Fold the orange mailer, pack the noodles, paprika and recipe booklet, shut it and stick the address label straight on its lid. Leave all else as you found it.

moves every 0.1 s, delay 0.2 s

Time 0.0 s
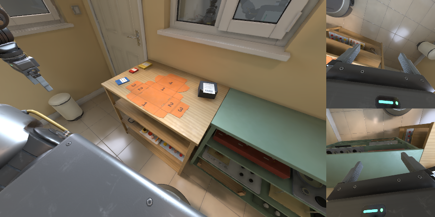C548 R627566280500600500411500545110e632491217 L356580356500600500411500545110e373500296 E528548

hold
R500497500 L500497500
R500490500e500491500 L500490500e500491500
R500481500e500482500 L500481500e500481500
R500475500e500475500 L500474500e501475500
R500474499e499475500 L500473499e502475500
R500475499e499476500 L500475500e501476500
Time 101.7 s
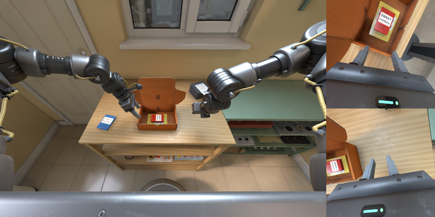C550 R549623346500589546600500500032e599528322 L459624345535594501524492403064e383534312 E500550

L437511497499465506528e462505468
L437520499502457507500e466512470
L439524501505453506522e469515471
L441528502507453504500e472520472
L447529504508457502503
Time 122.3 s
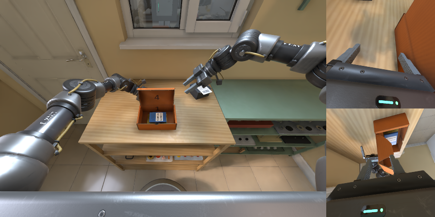C550 R525590365442581500502502400051e606527319 L486642385581558491491497400110e420573327 E500550

R448499499499500486500
R445508500500500488500e425489510
R447508500501500489500e427490504
R464506499501500493500
hold
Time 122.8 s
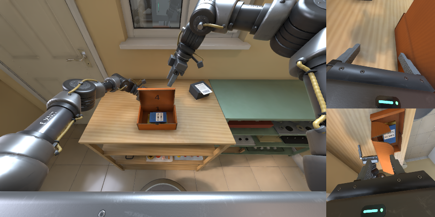C550 R500586365466594499502499400051e568516324 L486642385581558491491497400110e420573327 E500550

R501500500
hold
hold
hold
hold
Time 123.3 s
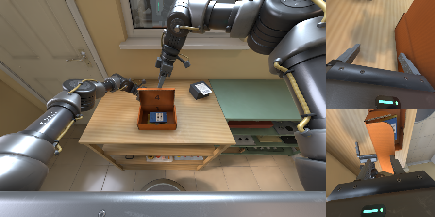C550 R494587364470595499502500400051e563516324 L486642385581558491491497400110e419573327 E500550

R498499499
hold
R500499500
hold
hold
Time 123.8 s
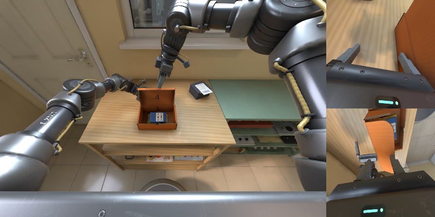C550 R494587364470595499502500400051e563516324 L486642385581558491491497400110e420573327 E500550

hold
R500509500
R500518499
R500524499499500499500
R500524500500500499492
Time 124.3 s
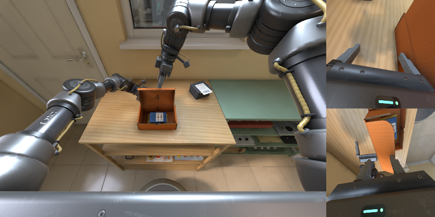C550 R494589364470595499502500400051e564518325 L486642385581558491491497400110e420573327 E500550

R499523497
R499521493500500500490
R500516487498499500500
R500514481497499500500
R501513477501500500500
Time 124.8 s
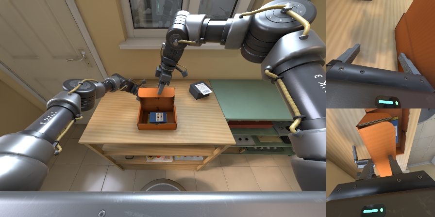C550 R494600362471596499502499400041e565524327 L486642385581558491491497400110e420573327 E500550

R501516475505502500503e518505501
R501518475509503501500
R500519477510503500500 L500500500
R500514485508502500500
hold
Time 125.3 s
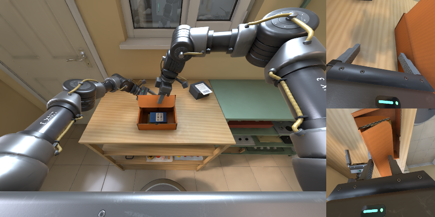C550 R494607351471595505500506400045e572527328 L486642385581558491491497400110e420573327 E500550

hold
hold
hold
hold
R500509495507502500500
R501516489513504500500
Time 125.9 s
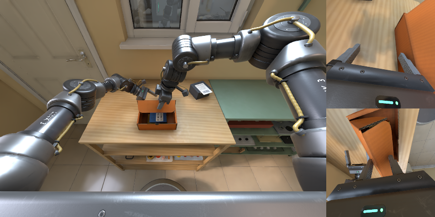C550 R494609348471595511499511401045e572527328 L486642385581558491491497400110e420573327 E500550

R501520486516505500500
R501520490515505500500
R500521492514504500500
R500521494512504500503
R500520496509503500500
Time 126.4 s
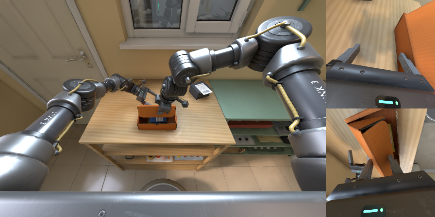C550 R494616344472590533493532405045e569531330 L486642385581558491491497400110e420573327 E500550

R500518498507503500504
R501515498506502500500e487507501
R501514497503501500516
R501510494498499500500
R500506491493498500508
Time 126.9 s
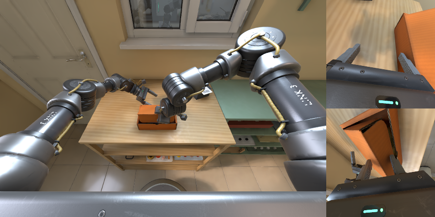C550 R494624341473585546489545411059e562535330 L486642385581558491491497400110e420573327 E500550

R501508488490497500500
R500511489491497500500
R500515492493498500500
R500516495
R500514497498500500500
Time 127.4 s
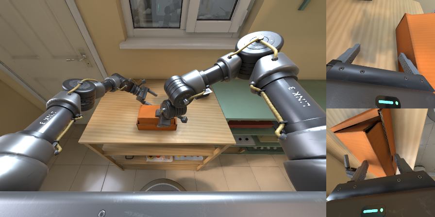C550 R494628337472589536492535407075e566539331 L486642385581558491491497400110e420573327 E500550

R500511499
R500508499
R500507499
R500505500
R500503500
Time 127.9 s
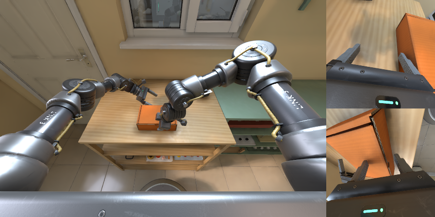C550 R495634336472590534492533406075e566544332 L486642385581558491491497400110e420573327 E500550

hold
hold
R508478502
R518458506499499500496e523463494 L498497500
R531456514502498500500e538461491 L486481500500500501500
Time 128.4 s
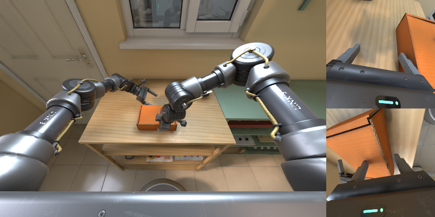C550 R496633336472590534492533406074e567543331 L486642385581558491491497400110e420573327 E500550

R541472520506496499492e548478490 L472464498498497503500
R549487527509494498500 L463457490492488510500
R552494531510493498495 L464459479486479517494
R555498532510493498500 L467464471483472521500
R557498532511493498496 L470469468483468523477
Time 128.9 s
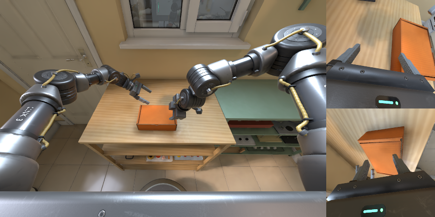C550 R515620347471587540500542409061e592534326 L473627381575566496507487401110e401558323 E500550

R557499532511494497500e559513474 L477480468483465523500
R556499533511494497495e554512471 L482489469484463522476e487480492
R554498534511494496500e549512469 L485497470486462520500e495486497
R555499533511494496496e546514467 L486500470489461519475e504485501
R555498533511494496500 L488500470493460518500
